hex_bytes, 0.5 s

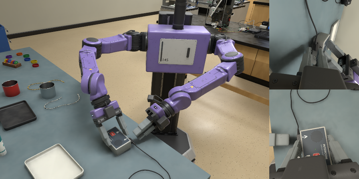R -51 533 578, 41 81 -41, -78 9 -61, 65. L 27 541 605, -75 49 -44, -44 -87 -21, 15. Camera 578, 1 50 87, 100 -2 0

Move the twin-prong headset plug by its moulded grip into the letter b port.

8108417E391B8028BA6C07E68348395DC8FE74CD72
